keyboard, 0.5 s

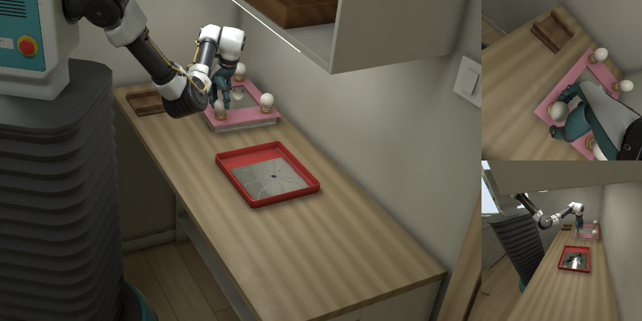R -8 942 1738, 20 92 -33, -47 38 79, 55, tips 15 12 124, 24 82 125, 6 82 125, -10 40 66, -21 39 60. Base. Camera 1033, 3 55 83, 100 -6 0

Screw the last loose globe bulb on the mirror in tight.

> d1 q48 x23 thumb 0 13 1 index 0 -12 0 middle -1 -13 0
